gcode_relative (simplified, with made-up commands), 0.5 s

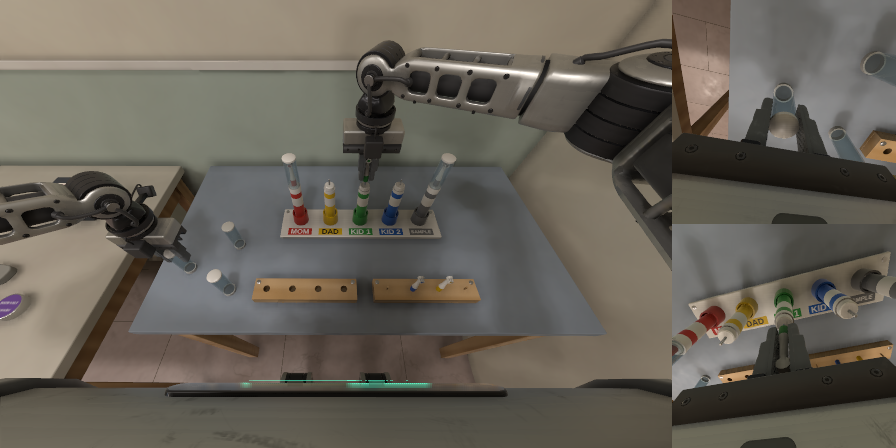R 503 -69 186, 0 0 -100, -1 -100 0, 12. L 355 372 67, 0 0 -100, 0 -100 0, 28. Base. Head 0 54. Camera 113 0 536, 58 0 -81, 0 -100 0

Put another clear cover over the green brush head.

T1 G91 G1 X0.3 Y-0.5 Z-25.6 A0.1 B-0.2 C0.0 S6.1
T2 G91 G1 X0.0 Y0.0 Z0.0 A0.0 B0.0 C0.0 S22.5
